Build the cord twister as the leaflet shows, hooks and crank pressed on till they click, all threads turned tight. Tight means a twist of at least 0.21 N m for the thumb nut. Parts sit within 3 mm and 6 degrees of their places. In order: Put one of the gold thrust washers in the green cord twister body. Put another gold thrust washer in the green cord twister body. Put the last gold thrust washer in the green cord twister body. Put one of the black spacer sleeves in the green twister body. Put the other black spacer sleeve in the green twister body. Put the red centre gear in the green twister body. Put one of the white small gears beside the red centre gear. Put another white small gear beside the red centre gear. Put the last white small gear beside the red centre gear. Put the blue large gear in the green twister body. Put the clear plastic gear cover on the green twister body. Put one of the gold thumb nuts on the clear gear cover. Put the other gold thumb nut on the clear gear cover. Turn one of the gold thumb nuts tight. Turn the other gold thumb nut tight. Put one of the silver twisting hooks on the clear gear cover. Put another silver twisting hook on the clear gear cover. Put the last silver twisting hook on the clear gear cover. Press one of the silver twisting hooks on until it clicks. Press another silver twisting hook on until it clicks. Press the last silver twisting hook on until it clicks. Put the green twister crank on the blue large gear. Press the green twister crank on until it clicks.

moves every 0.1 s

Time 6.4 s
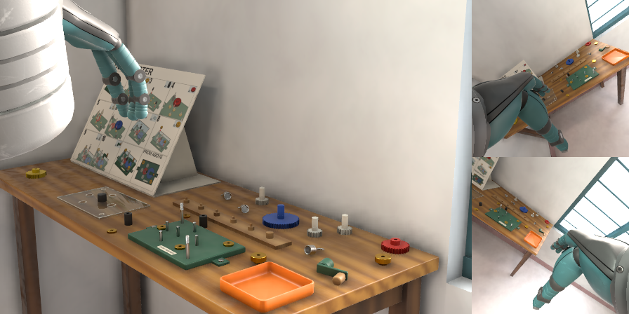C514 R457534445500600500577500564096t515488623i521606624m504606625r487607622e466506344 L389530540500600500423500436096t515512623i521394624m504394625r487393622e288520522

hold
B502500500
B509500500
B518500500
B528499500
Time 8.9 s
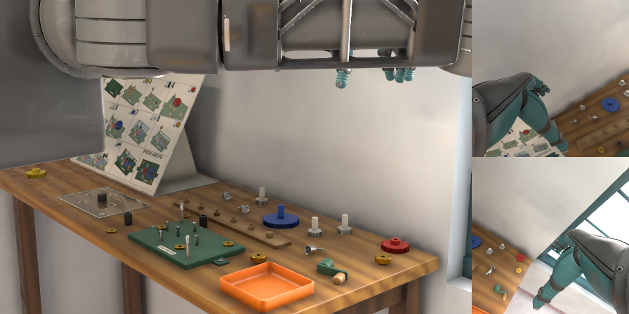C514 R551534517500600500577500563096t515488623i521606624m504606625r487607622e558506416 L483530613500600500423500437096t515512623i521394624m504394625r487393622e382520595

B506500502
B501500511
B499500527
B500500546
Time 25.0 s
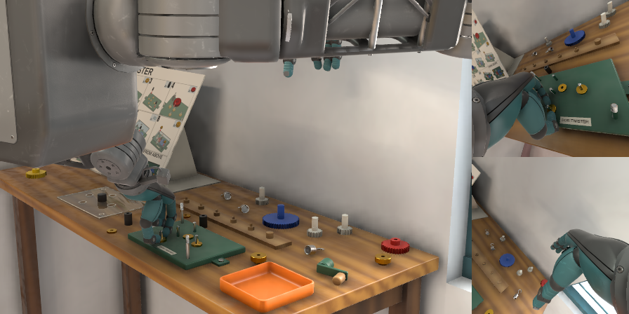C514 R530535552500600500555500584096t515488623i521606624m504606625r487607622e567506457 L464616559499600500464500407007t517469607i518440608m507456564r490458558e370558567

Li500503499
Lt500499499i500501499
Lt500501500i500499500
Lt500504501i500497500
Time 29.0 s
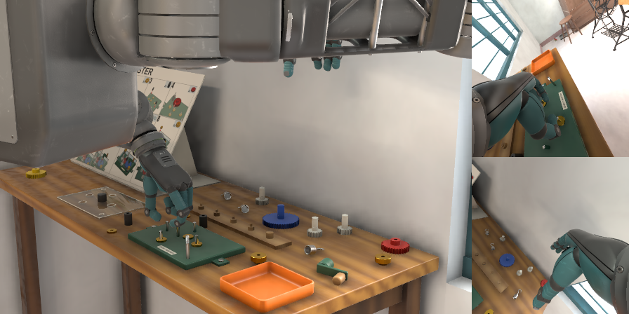C514 R530535552500600500555500584096t515488623i521606624m504606625r487607622e567506458 L468606556500600500427500568017t517475607i517431608m507457574r490460566e370529583

L501500499500521500500
L502500500500521500500e518500503
L502500499500520500500
L501499500500520500500
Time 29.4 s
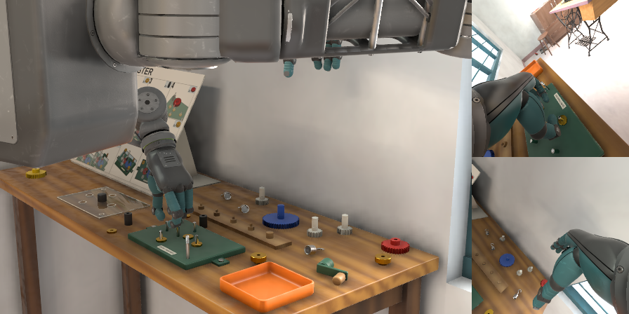C514 R530535552500600500555500584096t515488623i521606624m504606625r487607622e567506458 L469606556500600500453500588017t517475607i517431608m507457574r490460566e377529584

L501499500500520500500
L501500499500521501500
L502500499500521501500
L502500500500520500500
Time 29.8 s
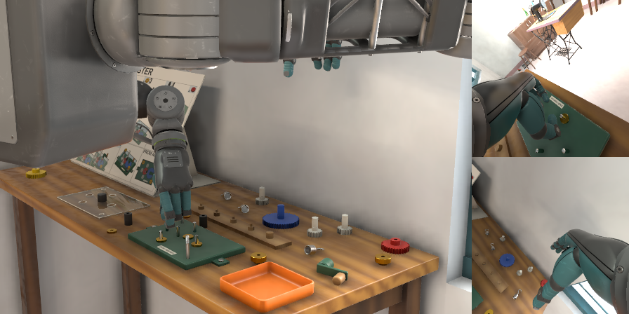C514 R530534552500600500555500584096t515488623i521606624m504606625r487607622e567506458 L469606555499600500480500598017t517475607i517431608m507457574r490460566e384531584

L502499500500520500500
L501500500500520500500
L502500499500520500500e521496500
L501500500501520500500
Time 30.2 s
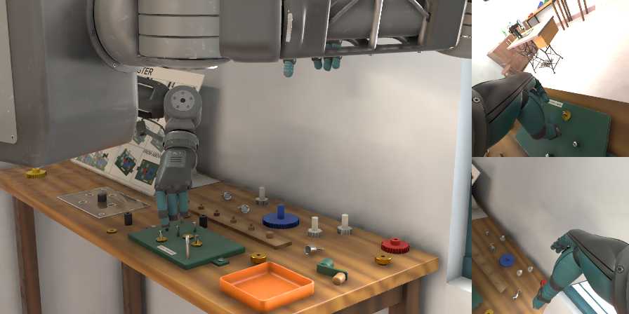C514 R530534552500600500555500584096t515488623i521606624m504606625r487607622e567506458 L470606555500600499505501600017t517475607i517431608m507457574r490460566e392531583

L501499500501521500500
L501500499500521500500
L502500499500520501500
L502500500500520501500
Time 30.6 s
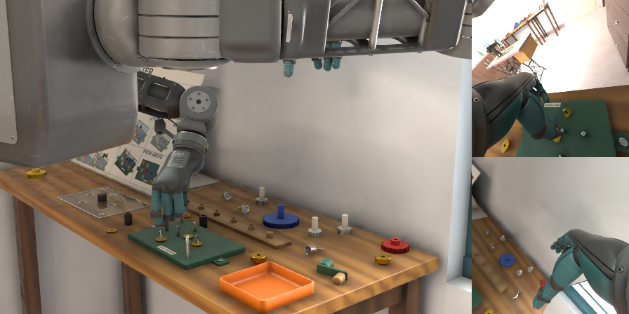C514 R530534552500600500555500584096t515488623i521606624m504606625r487607622e567506458 L470606555500600500537500593017t517475607i517431608m507457574r490460566e400530583

L502500500500520500500
L501500500500520500500
L502500500501520500500e519496496
L508502503501518500500
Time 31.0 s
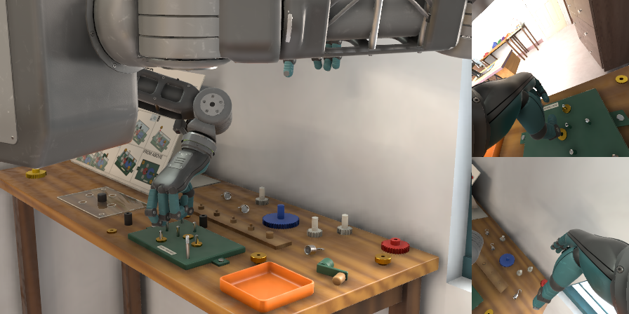C514 R530534552500600500555500584096t515488623i521606624m504606625r487607622e567506458 L471606555499600500562501579017t517475607i517431608m507457574r490460566e407530581

L515505506500514500500
L519509511500507500500
L519510513
L513507510501500499500
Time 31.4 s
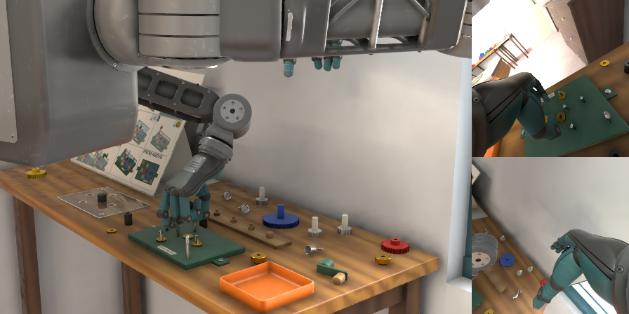C514 R530535552500600500555500584096t515488623i521606624m504606625r487607622e567506458 L477608558500600500571501570017t517475607i517431608m507457574r490460566e416531577

hold
hold
L500500500500500500500
L500500500
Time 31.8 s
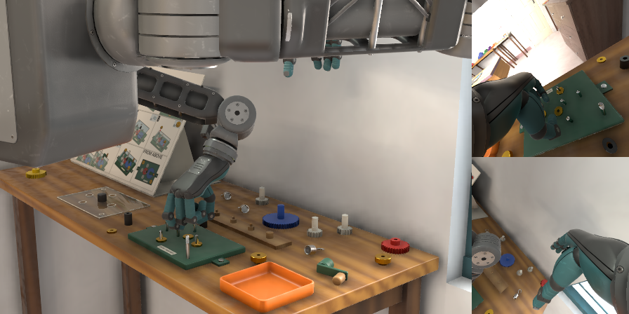C514 R530535552500600500555500584096t515488623i521606624m504606625r487607622e567506457 L479610560500600500571500570017t517475607i517431608m507457574r490460566e418531577

L500501500
L498507503
L496514505t500495500i500505500
L496517504
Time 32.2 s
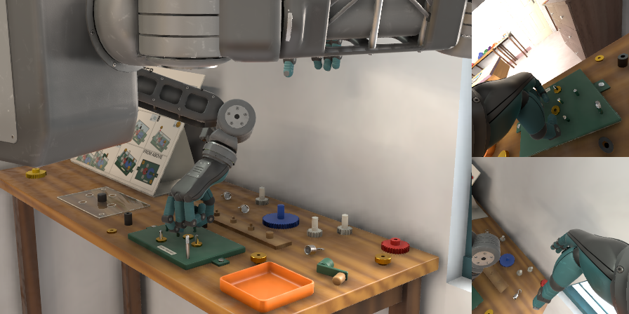C514 R530534552500600500555500584096t515488623i521606624m504606625r487607622e567506457 L478612561500600500571500570015t517475607i517432608m507457574r490460566e417533576

L498515502i500505500e503503498
L500509501t500498500i501505500e504502498
L500503501500500500500i500505500e502501499
Lt500499500i500504501e500500500
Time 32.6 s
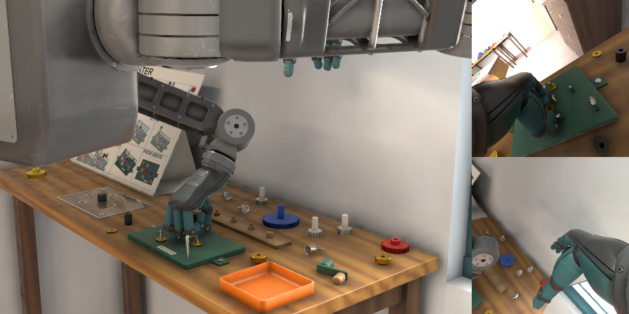C514 R530534552500600500555500584096t515488623i521606624m504606625r487607622e567506457 L478616561500600500571500570008t517470606i518438607m507457574r490460566e418534576

Lt500502500i500500501
Lt500499499i500501499m500500499r500500499
Lt500497499i500502499m500500497r500500497
Li501503499
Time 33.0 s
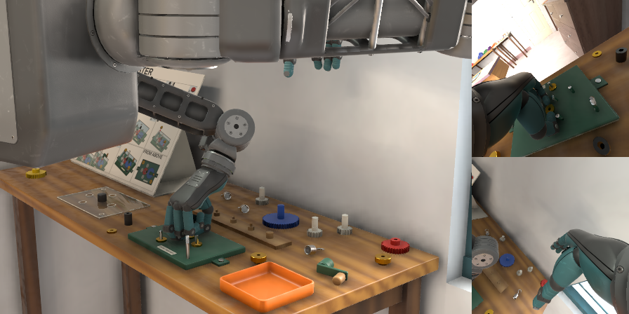C514 R530535552500600500555500584096t515488623i521606624m504606625r487607622e567506457 L478616561500600500571500570008t517470606i518439607m507457573r490460565e418533576

Lm500500497r500500497
L499500500m500500497r500500497
L499489500m500500497
L499478500500499500500i500504499m500500497r500500497
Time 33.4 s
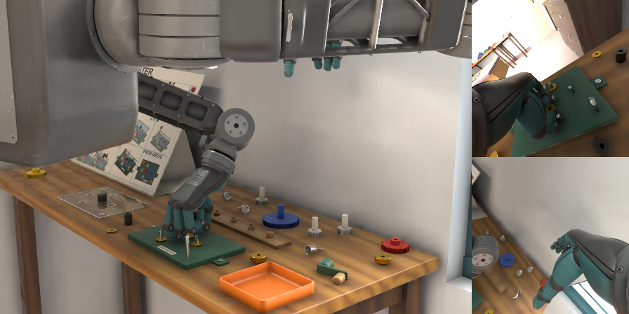C514 R530535552500600500555500584096t515488623i521606624m504606625r487607622e567506458 L478614561500600500571500570006t517469606i519439607m507457569r490460561e418533576

L499477501500494500500t500497499i500505499m500500497r500499498
L497485502500487500500
L496492502500482500500
L496495501500480500500m500499498r500499499
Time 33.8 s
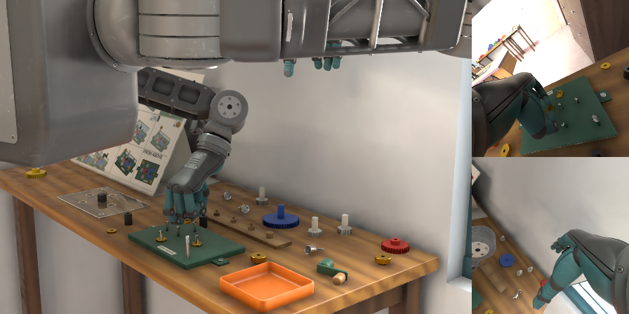C514 R530534552500600500555500584096t515488623i521606624m504606625r487607622e567506457 L477608562500600500560500580006t517469607i518439608m507457566r490459559e412530579

L497496501499479500500
L496498502499479500500e481499506
L496500502500479500500
L496501502500479500500
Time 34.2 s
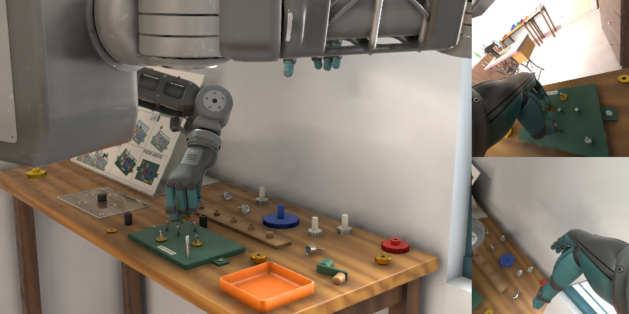C514 R530534552500600500555500584096t515488623i521606624m504606625r487607622e567506457 L476606562500600500537500593007t517469607i518439608m507456564r490458558e405530582

L496503501499480500500
L496504502499480500500
L497504502500481500500
L497504502500483500500
